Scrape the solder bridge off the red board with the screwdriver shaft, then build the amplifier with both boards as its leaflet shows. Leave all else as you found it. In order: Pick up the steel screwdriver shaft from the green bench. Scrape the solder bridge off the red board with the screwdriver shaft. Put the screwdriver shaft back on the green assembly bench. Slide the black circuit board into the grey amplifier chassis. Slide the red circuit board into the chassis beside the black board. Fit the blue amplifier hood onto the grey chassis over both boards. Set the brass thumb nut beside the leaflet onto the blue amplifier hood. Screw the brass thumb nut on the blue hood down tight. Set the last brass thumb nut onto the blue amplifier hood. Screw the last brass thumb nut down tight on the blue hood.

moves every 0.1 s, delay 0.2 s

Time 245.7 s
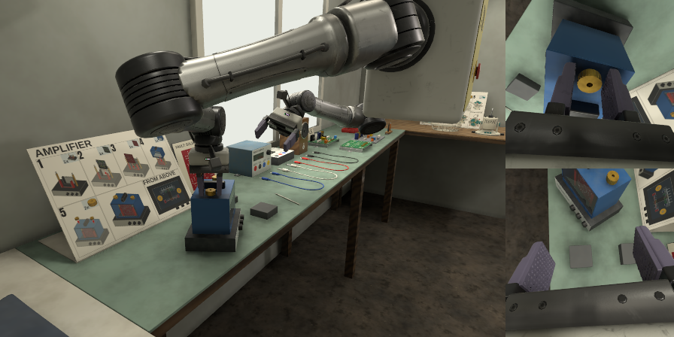C516 R510555505443558442419471551094e608547569 L470578452500600500407500463033e464512373

L500500500500443500500e503507497
L500501500500443500500
L500500500500444500500
L501500500500444500500e503506498
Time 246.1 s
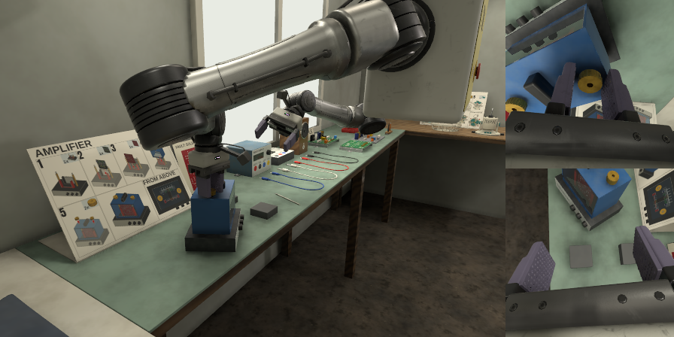C516 R510555505443558442419471551094e608547569 L470578452500600499466499406033e466515373

L500500500500445500500
L500500500500454500500
L500500500500466500467
L500500500500481501500
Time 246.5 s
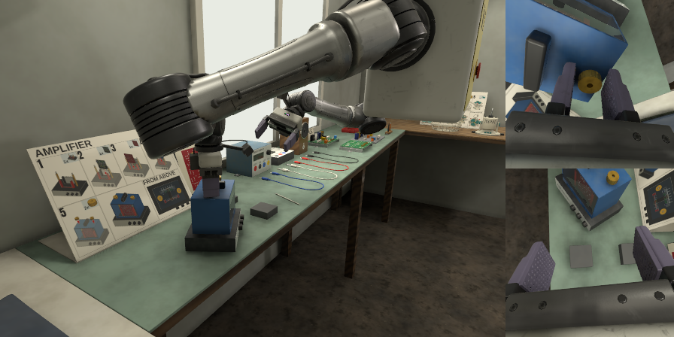C516 R510555505443558442419471551094e608547569 L470577452500600500536499407033e467519372

hold
hold
hold
hold
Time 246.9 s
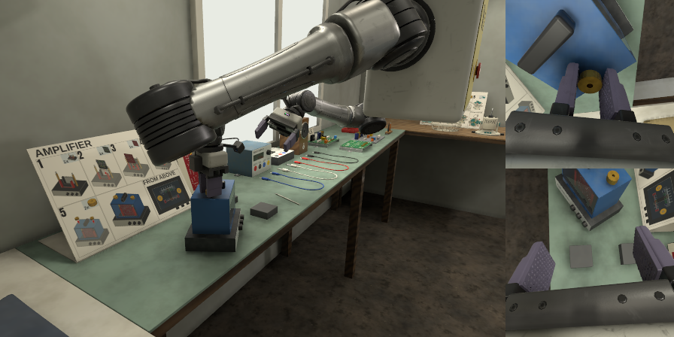C516 R510555505443558442419471551094e608547569 L470578452500600499557500418025e468519372

L500500500500502500500
L500500500500513500500
L500500501500526500500
L500500501500541500500e496492500
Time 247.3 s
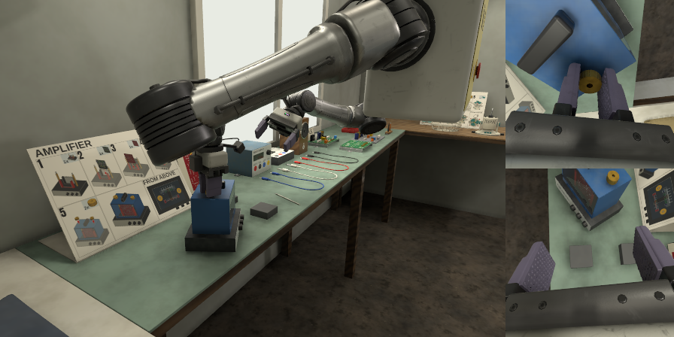C516 R510555505443558442419471551094e608547569 L470578452500600499550500413024e468519372

L500500501500551500500
L500500501500555499500
L500500501500556499500e496490502
L500500501500557500500
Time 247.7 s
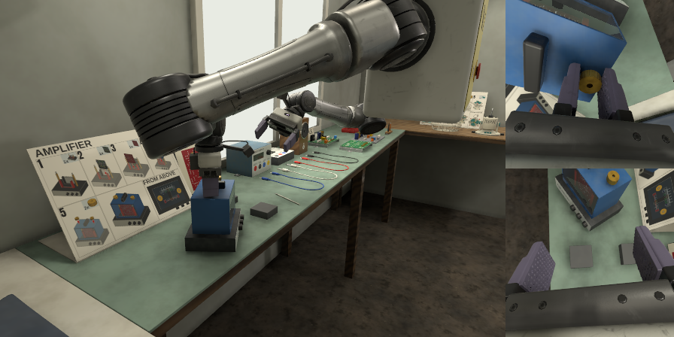C516 R510555505443558442419471551094e608547569 L470578452500600500492500400024e466516372

L500500501500557500500
L500500501500556500500
L500500501500556500500
L500500501500557500500e496490502
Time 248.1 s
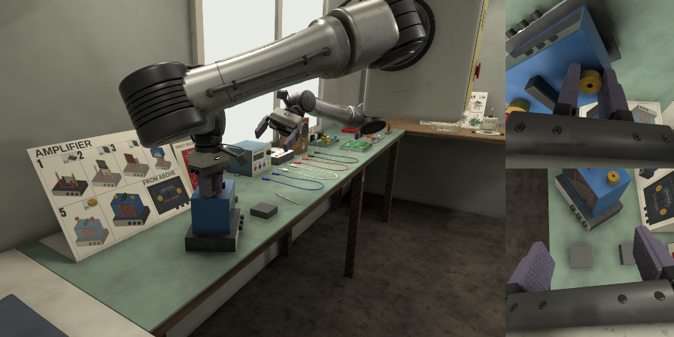C516 R510555505443558442419471551094e608547569 L470578452500600500420500440024e465513373

L500500501500557500500
L500500501500556500500
L500500501500556500500
L500500501500557500500e497492502
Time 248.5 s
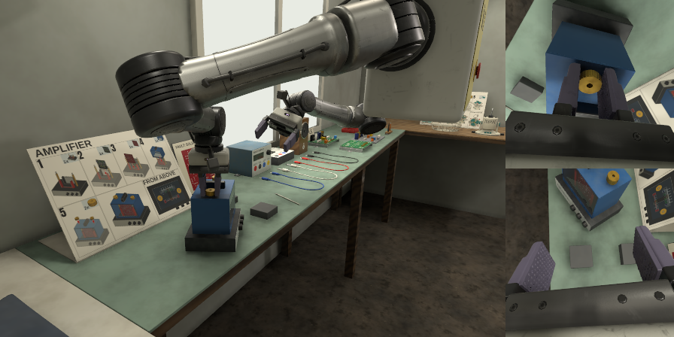C516 R510555505443558442419471551094e608547569 L470578452500600500402500519024e463509374

L500500501500557500500
L500500501500557500500
L500500501500556499500e497491503
L500500501500556499500
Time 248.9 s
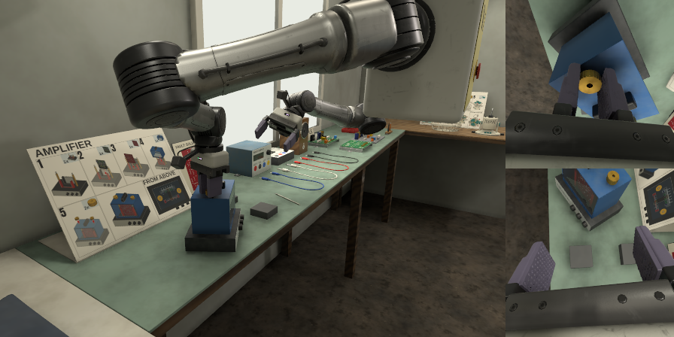C516 R510555505443558442419471551094e608547569 L470578452500600500459500591024e462506375

L500500501500557500500
L500500501500557500500
L500500501500557500500e497491504
L500500501500556500500
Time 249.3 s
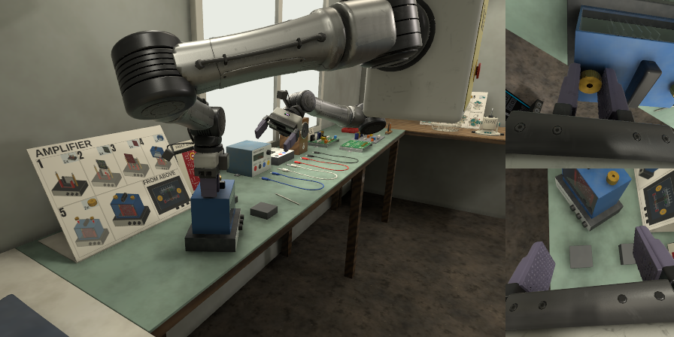C516 R510555505443558442419471551094e608547569 L470578452500600500541500591024e461503376

L500500501500554500510
L500500501500546500509
L500500501500535500500
L500500501500519500500
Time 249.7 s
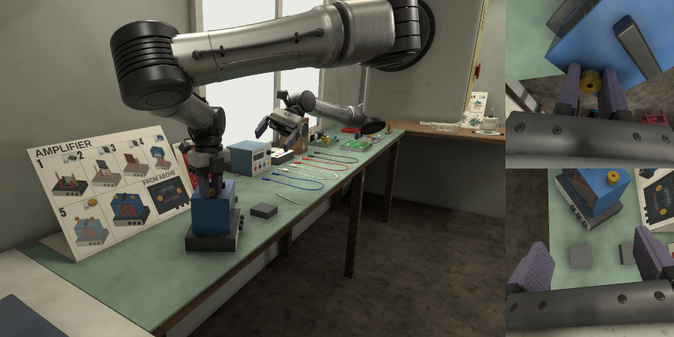C516 R510555505443558442419471551094e608547569 L470578452500600500590500543024e460500378

L500500500500506500500
hold
hold
hold
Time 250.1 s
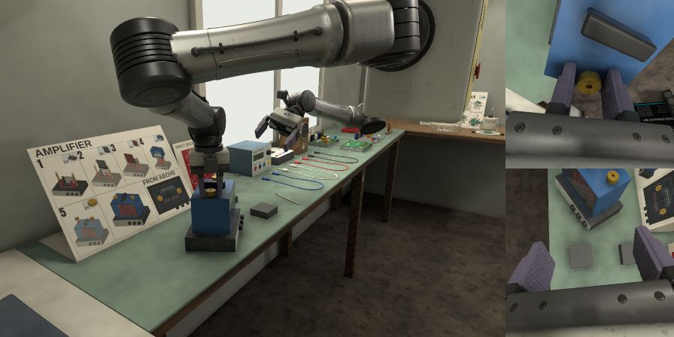C516 R510555505443558442419471551094e608547569 L470578453500600500598500519033e460499378

hold
L500500500500487500500
L500500500500473500500e500500499
L500500500500459500500
L500500500500449500500
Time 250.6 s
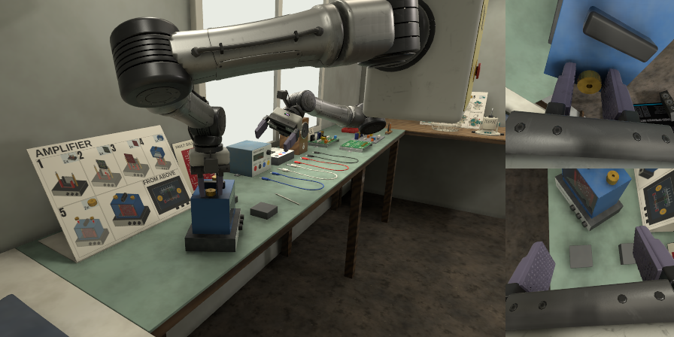C516 R510555505443558442419471551094e608547569 L470578453500600500595500532033e460500378

L500500499500444500500
L500500500500443500500
L500500500500444500500e502506498
L500500500500444500500
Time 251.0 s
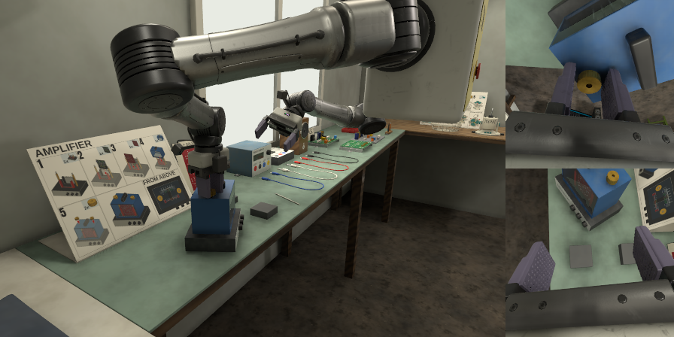C516 R510555505443558442419471551094e608547569 L470578452500600500547500589033e461503376

L500500500500443500500
L500500500500443500500
L500500500500444500500e502506497
L500500500500444500500
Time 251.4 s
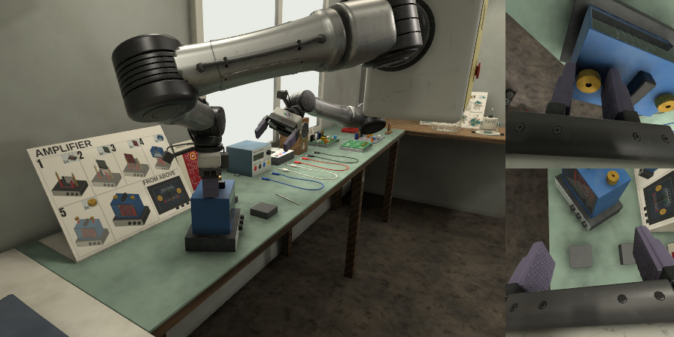C516 R510555505443558442419471551094e608547569 L470578453500600500465500593033e462506375

L500500500500443500500
L500500500500443500500
L500500500500444500500e502505499
L500500500500444500500
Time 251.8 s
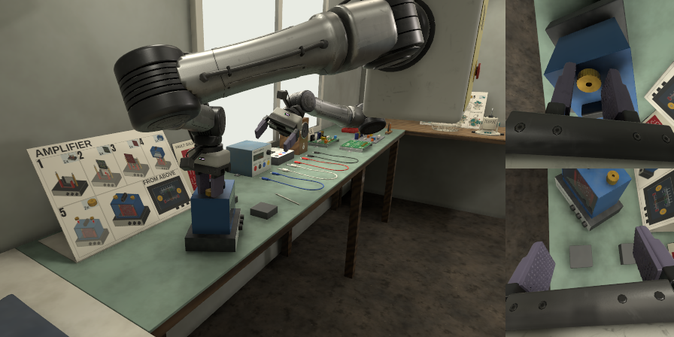C516 R510555505443558442419471551094e608547569 L470578453500600500403500525033e464510374

L500500500500443500500
L500500500500443500500
L501500500500444500500e502506499
L500500500500444500500
